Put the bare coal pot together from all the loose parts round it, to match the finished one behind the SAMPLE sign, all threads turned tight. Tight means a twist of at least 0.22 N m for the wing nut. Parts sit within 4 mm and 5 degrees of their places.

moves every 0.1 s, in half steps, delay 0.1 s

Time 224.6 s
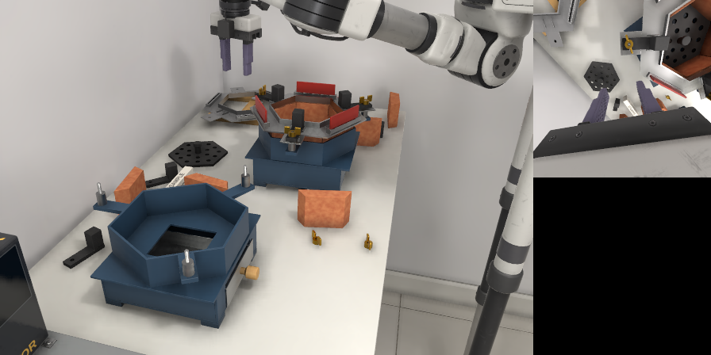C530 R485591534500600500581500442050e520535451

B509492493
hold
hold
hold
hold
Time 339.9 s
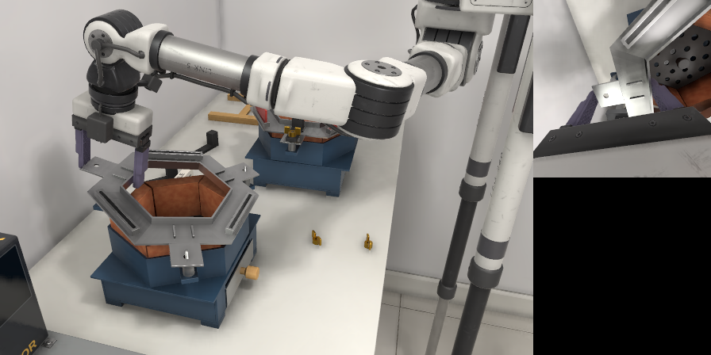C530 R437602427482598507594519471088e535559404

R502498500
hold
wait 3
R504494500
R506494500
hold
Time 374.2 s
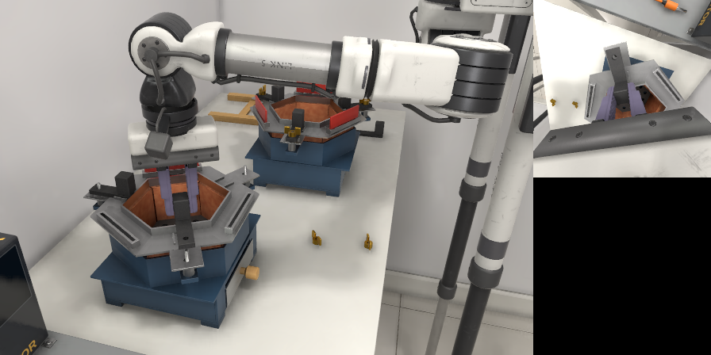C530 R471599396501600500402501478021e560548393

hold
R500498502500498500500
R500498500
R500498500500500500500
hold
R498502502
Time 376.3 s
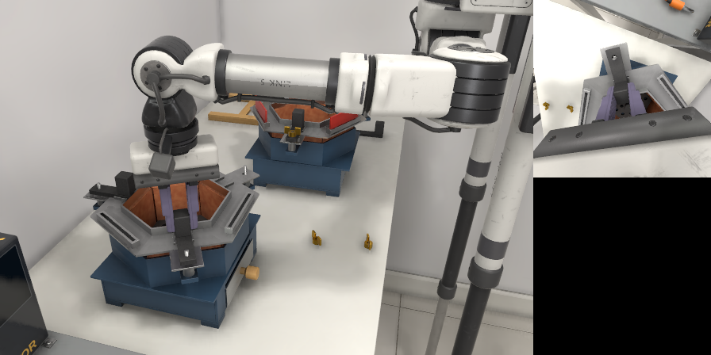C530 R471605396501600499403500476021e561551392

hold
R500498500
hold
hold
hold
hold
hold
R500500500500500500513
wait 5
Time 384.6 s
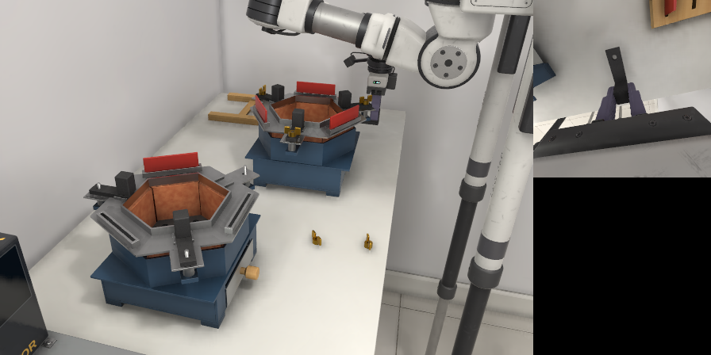C530 R574630561500600500533500595021e504547510

R411406466498530500500
R409408462500532500500
R411410460500534500500e496488384
R411412456500534500500e502496390
R408422450498536500500e505506393
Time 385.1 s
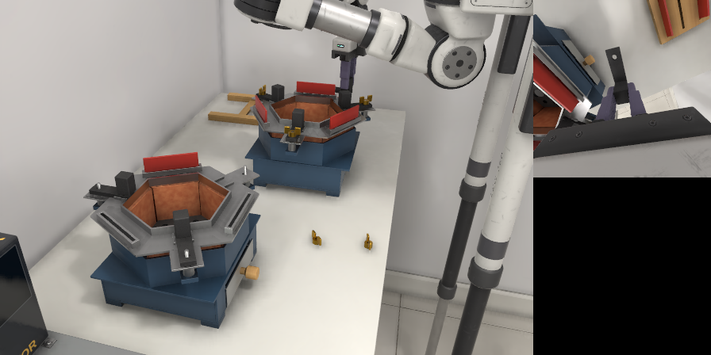C530 R552606552501600500557499582021e500538479

R404436445498538502500
R401458435500542502500
R396478425500546500500
R396490417500548500500
R399496411500550500500e541522393
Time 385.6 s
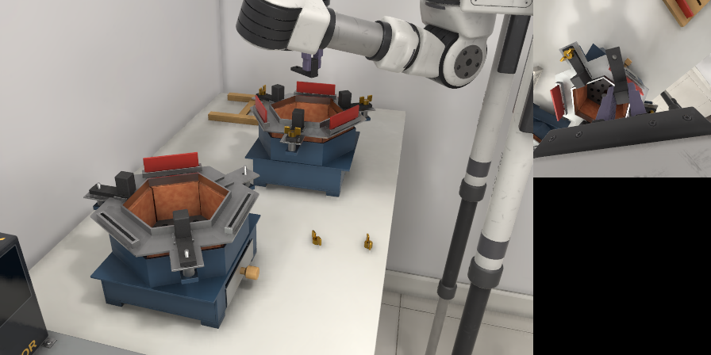C530 R527592537500600500583500556021e503543450

R405498402500550502500e555500394
R412500396498550502500e561494399
R420502391500552502500e562514407
R426504387500552500500e568504415
R436504382500550500500e573504421
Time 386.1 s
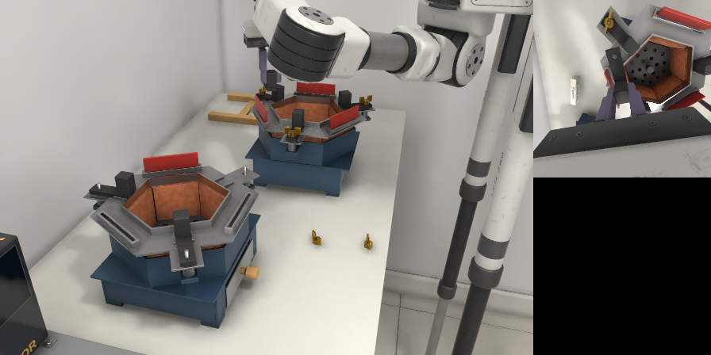C530 R503591511500600501599500514021e516547423

R443504378498550502500e577492428
R451506375500550502500e578504434
R455506373500548500500e574514441
R465510370500548500500e577500450
R469508370498546500500e575502455
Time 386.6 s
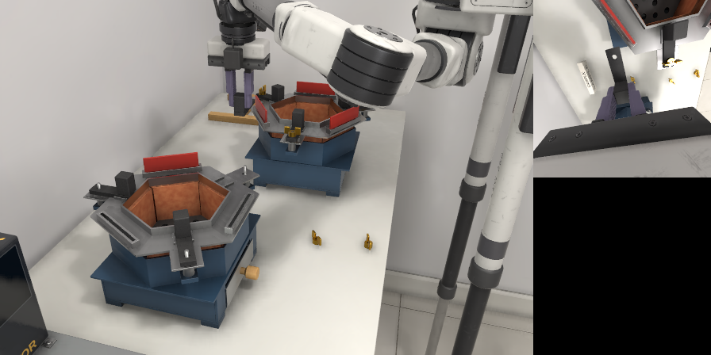C530 R488593480500600501595500470021e536549404

R477506369498546500500e567516461
R483510371500544500500e566512467
R489514376500540500500e568492473
R498514392498534500500
R503516424498522500500
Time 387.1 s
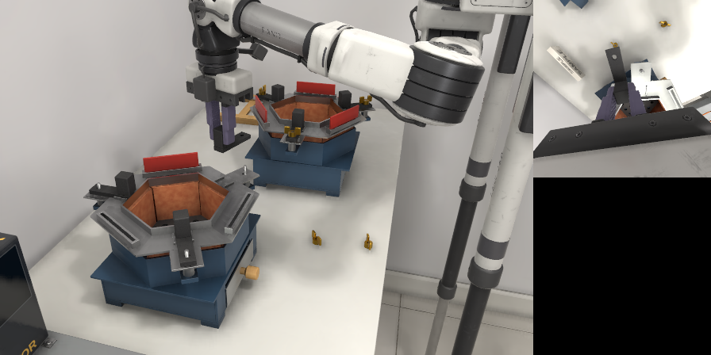C530 R482596446501600501576500435021e555550394

R505516456500512500500
R503510482500506500500
R502502494
hold
hold
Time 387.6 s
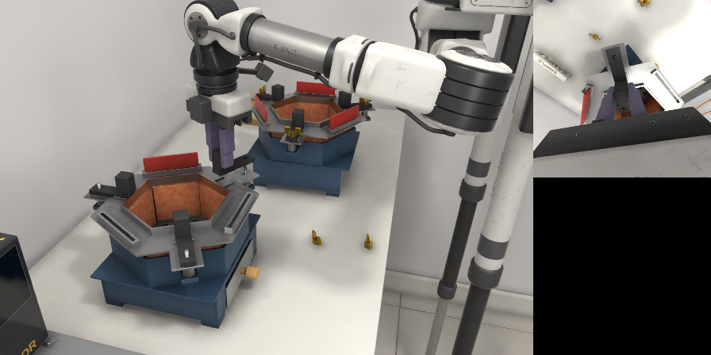C530 R483599434501600500568500427021e561552392

R498502502
R498506502500502500500
R498508502500504500500
R498506502
R498504502
R500504500
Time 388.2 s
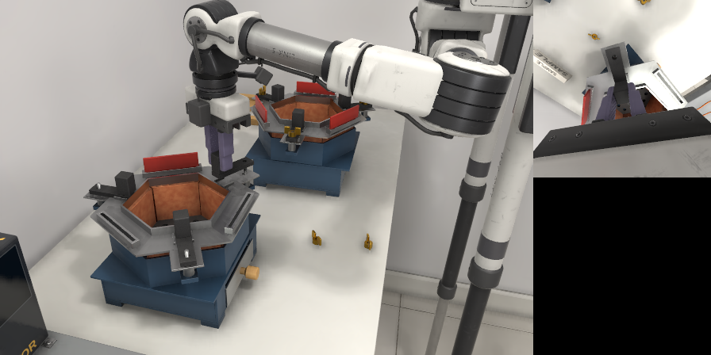C530 R482601435501600500567500426021e560553392

R500504500
R500502500
R500502500
R500506500
R500510500
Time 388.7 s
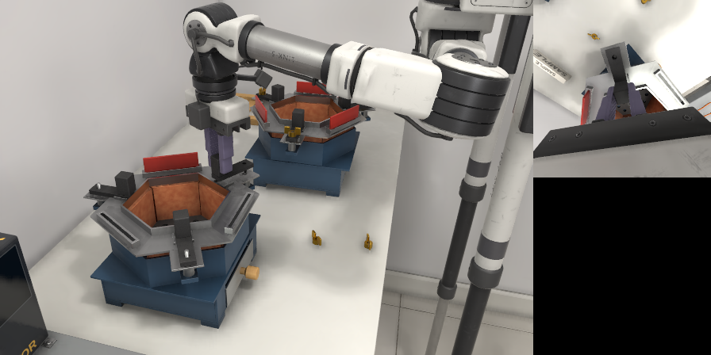C530 R482602435501600500567500426021e560554392

R500512500
R500510500
R502510500
R502512500
R500498500
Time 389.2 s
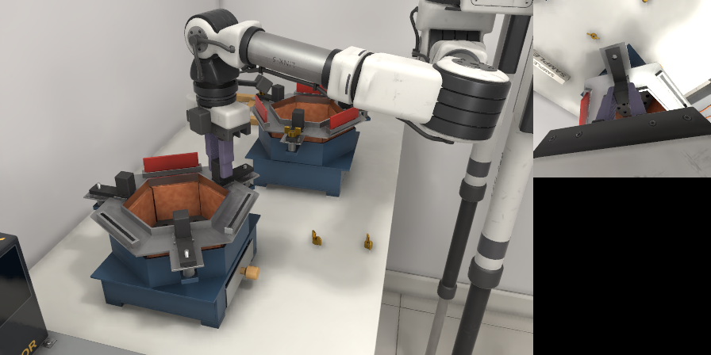C530 R482604435500600501567501426021e561555392

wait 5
R500502500
R500504502
hold
hold
hold
R502504500
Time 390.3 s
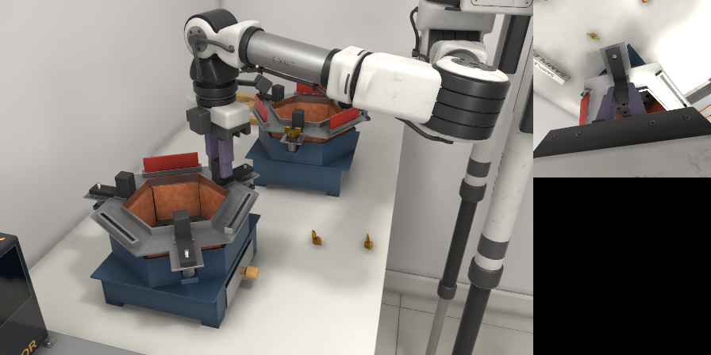C530 R482604435500600500567500426021e560555392

hold
R504504498
hold
hold
hold
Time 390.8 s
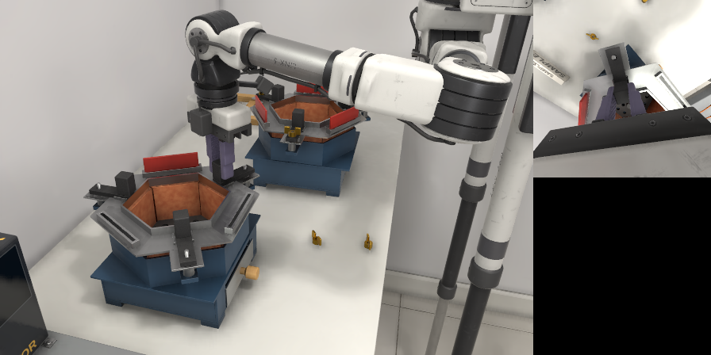C530 R482605435500600501567500426021e561555391

R498498502
hold
hold
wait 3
R500502500
R500506500
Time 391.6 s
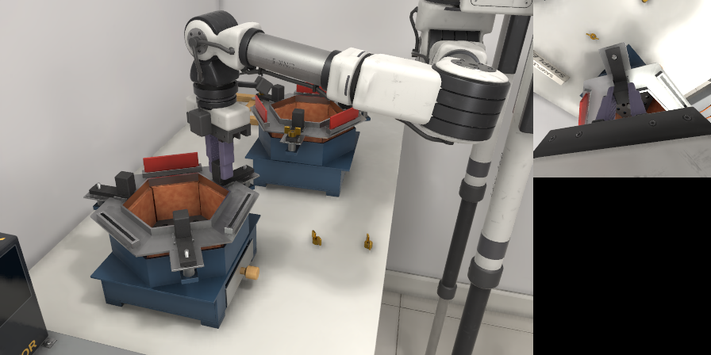C530 R482605435501600500567500426021e561555392

R500508500
hold
hold
R500500500
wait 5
R500500500500500500513
hold
hold
hold
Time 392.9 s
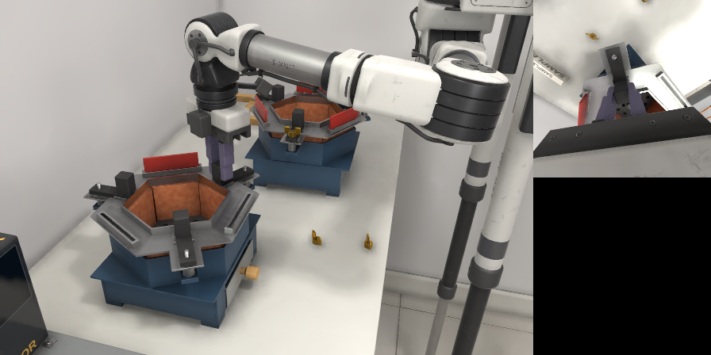C530 R482605435500600500567500426021e561555392

hold
hold
R500492502
R500472502
R502448504
R503422508500496500500
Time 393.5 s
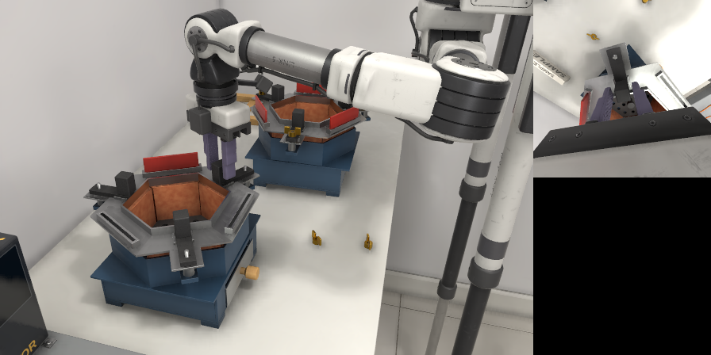C530 R482603435501600500567500426034e561554392

R506422524500486500500
R511448547500472500500
R519494565500460500500
R521546575500454500500
R519584573500456500500
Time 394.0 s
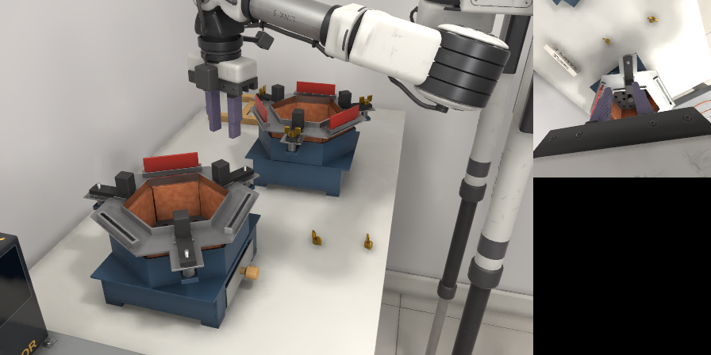C530 R485590444500600500579500439034e559545394

R517606565500460500500
R514616555500466500500
R511622541500474500500
R508624531500482502500
R508620522500486502500
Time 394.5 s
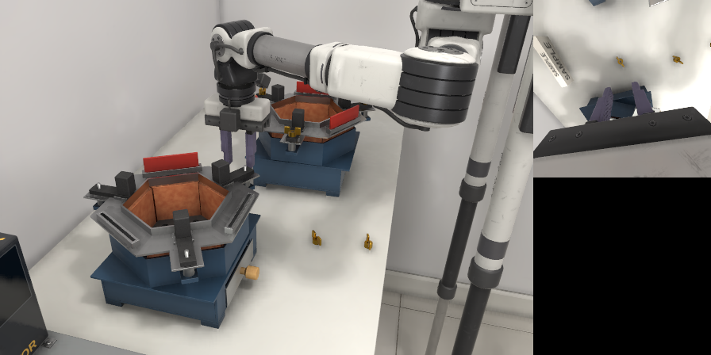C530 R489617460500600499595499468034e552553395

R505604516502490500500
R503576508
R500546502
R500520500
hold
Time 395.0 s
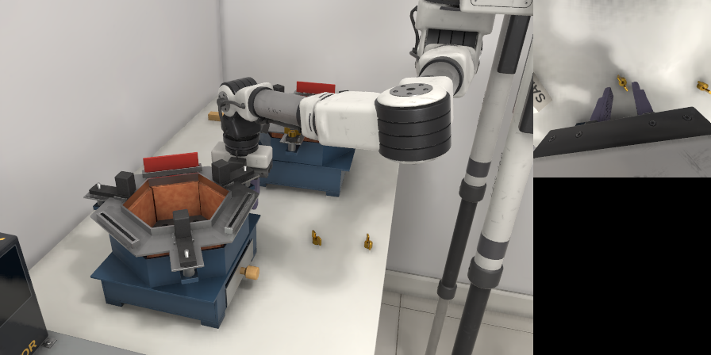C530 R490640463500600500597500476034e548564396

hold
hold
R502506500
R502514500
R502524502
R500526502
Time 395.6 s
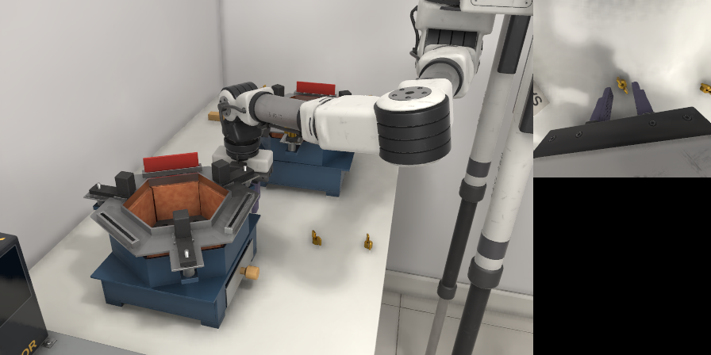C530 R491642463500600500597500475034e548565396

R500522500
R500514498e504514498
R500508500
hold
hold
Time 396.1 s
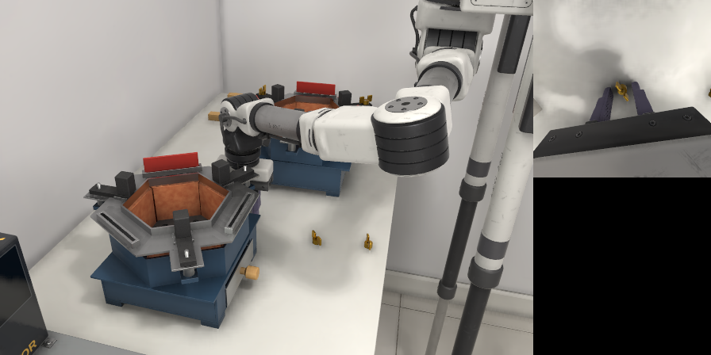C530 R491647464500600501597500475034e548569396

R500500500500500500466
hold
hold
hold
hold
hold
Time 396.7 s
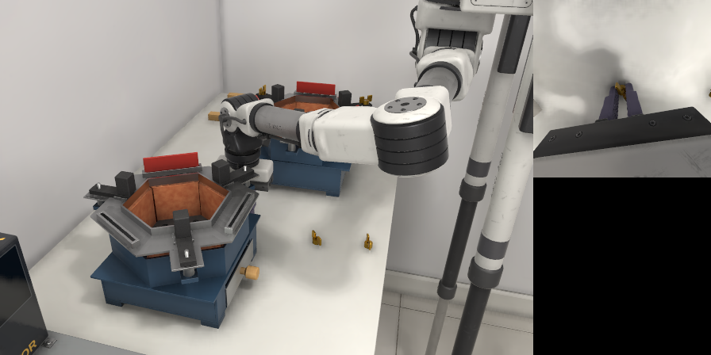C530 R491647464500600501597500475014e548569396

hold
hold
R500480498
R498456498
R494426496500496500500
R485404493500494500500
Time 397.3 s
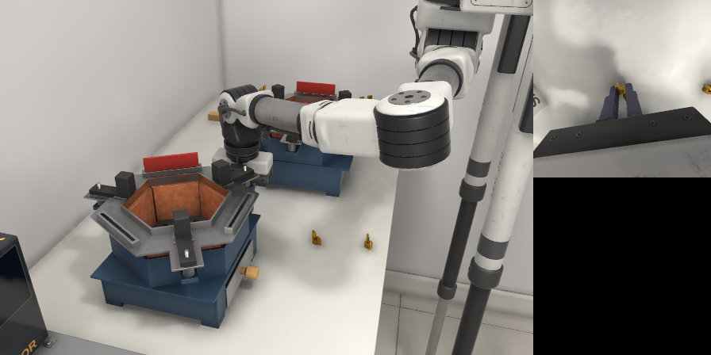C530 R490641463500600501597500476014e548566396

R473388486500488500500
R460386479500482500500
R452386473500478500500
R446390470500476500500e489454513
R439398464500474500500
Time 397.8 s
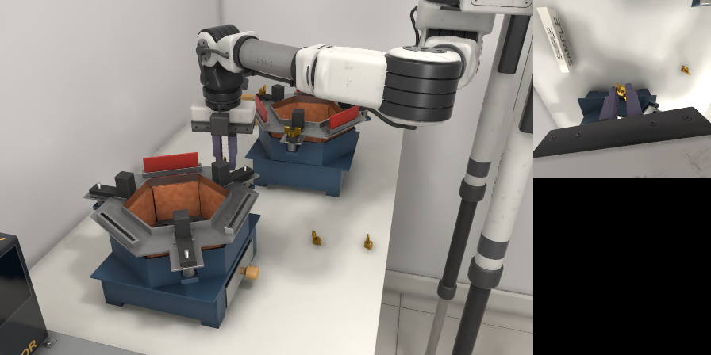C530 R481612458500600500600500490014e548552397

R431412461500470500500
R416436452500464500500
R404458445500458500500
R395474439500454500500
R391480435498452502500
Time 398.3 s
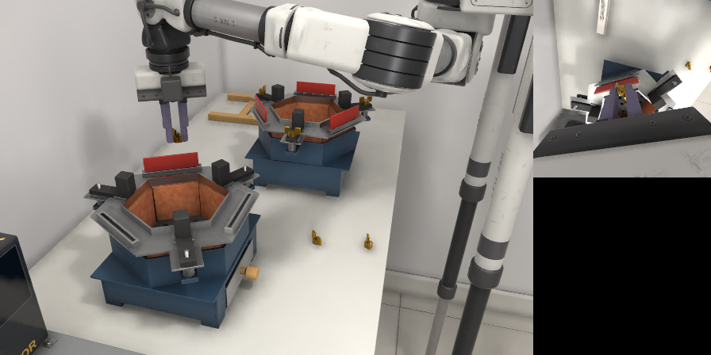C530 R460594446501600501598499522014e540543403

R391490435498452502500
R397502439498456502500
R416528450498464502500
R437550462498472502500
R462556477498482502500
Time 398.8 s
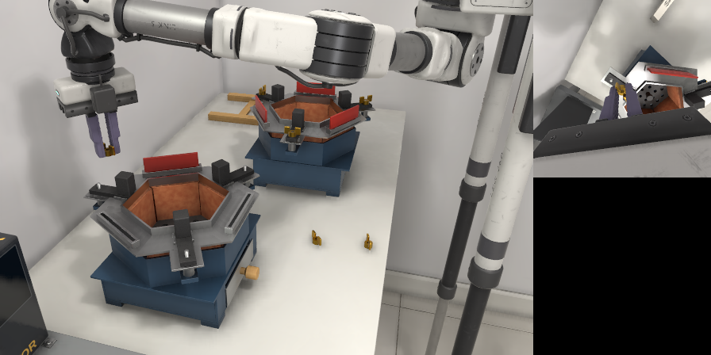C530 R435595431501600501582499557014e524545415

R481548489498492500500
R494528496
hold
hold
hold
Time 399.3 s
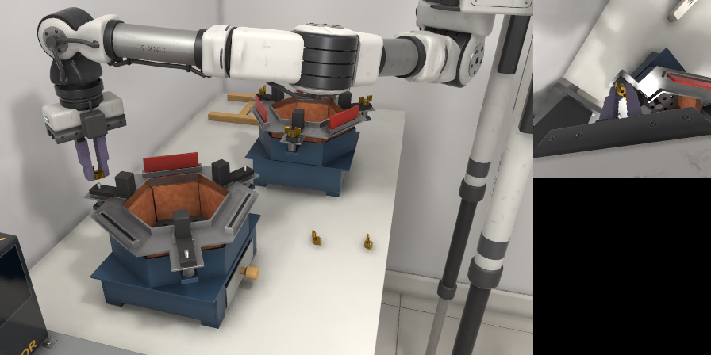C530 R431603429500600500579500561014e520549418

hold
hold
R500502500
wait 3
R500504498
R500508498
R500512498
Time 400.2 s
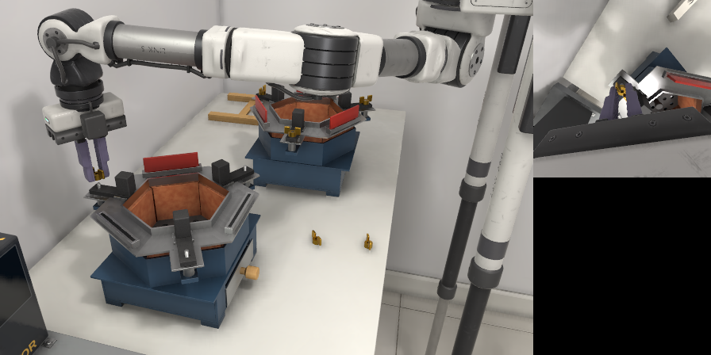C530 R431604429500600500579500561014e520550418

R500512500
R500512500
R500510500
R500506500
R500504498500506500500
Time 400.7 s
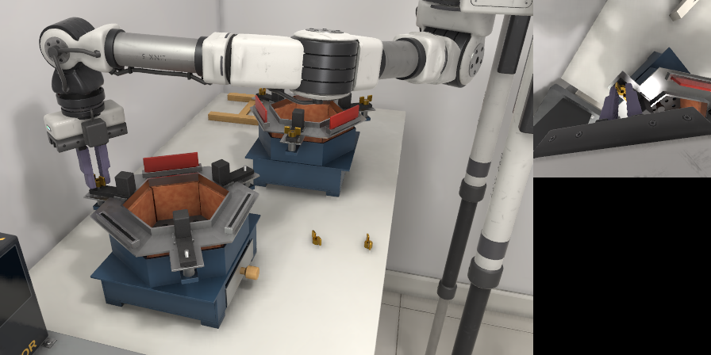C530 R431607429501600500579500561014e520551418

R500504498500540500500
R500504500500578500500
R500504500500598500500
R500504500498602500500
R500504498498602500500
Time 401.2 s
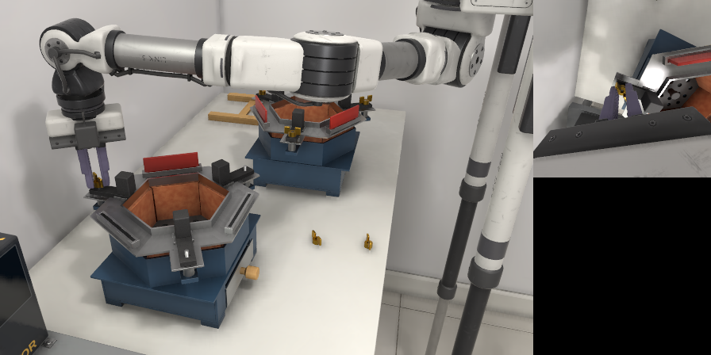C530 R431607429500600500598500520014e520552418

R500504498500602500500
R500504498500602500500
R502504500500602500500
R502504500500602500500
R502504498498596500500
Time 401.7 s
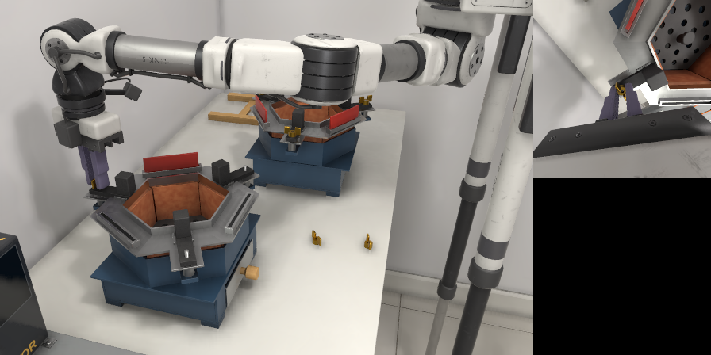C530 R431607429500600500576500435014e520553417

R502504498498562500500
R502504498500526500500
hold
hold
R500500500
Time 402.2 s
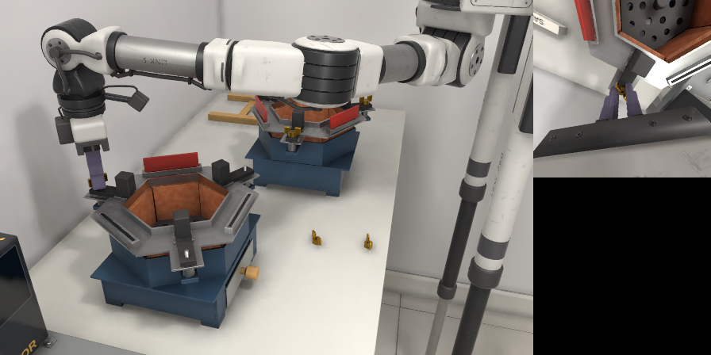C530 R431607429500600500539500408014e520554417

hold
hold
hold
R500500500500500500520
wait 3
R500500500
hold
R498500500
R478492502500490500500
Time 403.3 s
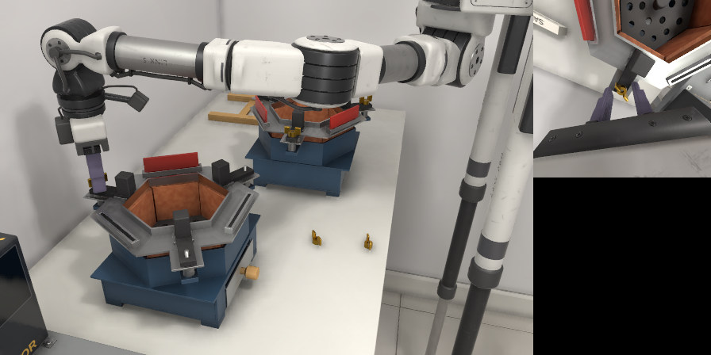C530 R431607429500600500539500408034e520554417

R454484505500478500500
R453486517500470500500
R470494532500468500500
R497498540500470500500
R521500543500470500500
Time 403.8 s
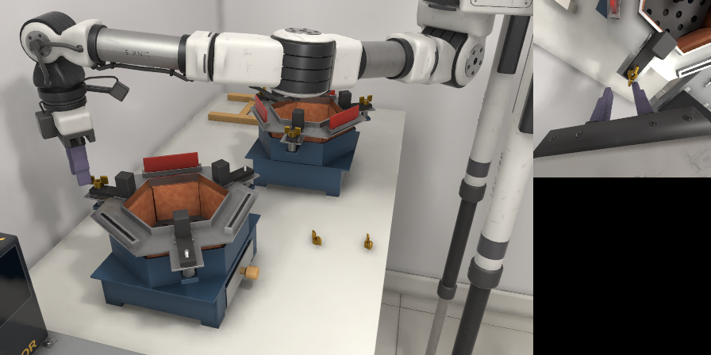C530 R423605432500600500556500417034e513553427

R540500525500468500500
R544500505502468500500
R532500476500470500500
R513502455500470500500
R490502447500468500500
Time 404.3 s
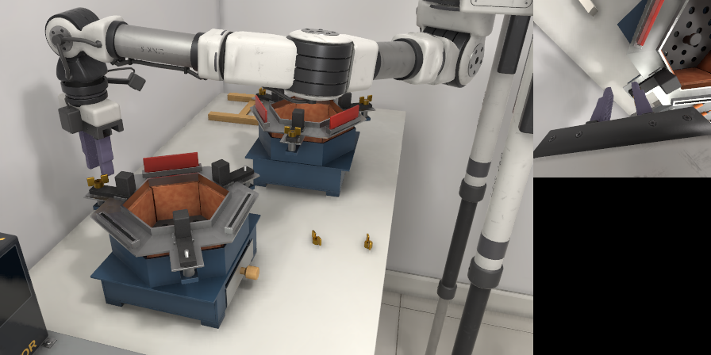C530 R430605436500600500576500435033e519552419

R470500446502468500500
R457500463500470500500
R455502489498470500500
R467502522498470500500
R483500541498470500500
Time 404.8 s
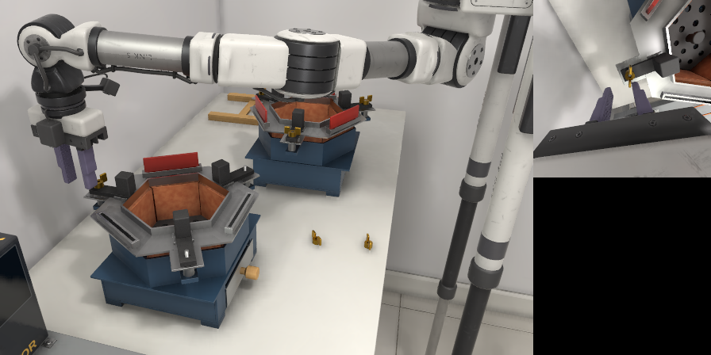C530 R424605427500600501591500459034e513553426

R503500546500470502500
R523500542500470502500
R537500515500468500500
R539500485500468500500
R527500458502470500500
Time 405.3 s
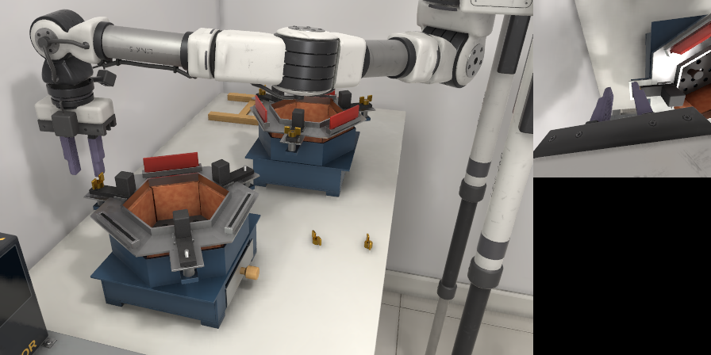C530 R426605435500600499599500486033e515552423

R512500441502470500500
R492500440500468498500
R475500452500468498500
R463502487500470500500
R463502511500470502500
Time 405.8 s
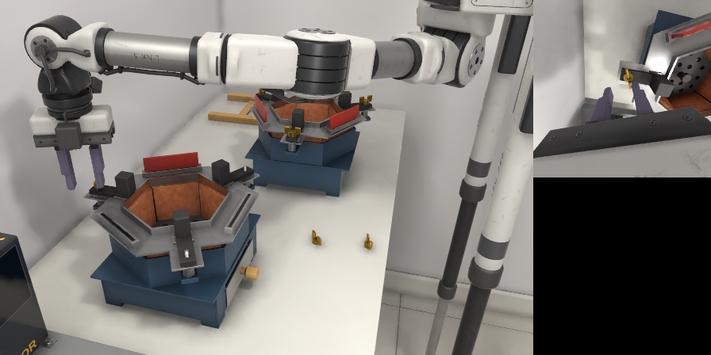C530 R427605424500600500599499514034e517552422

R472500536500470502500
R487500547500470500500
R509500543500470500500
R530500524500470500500
R544500493500470500500
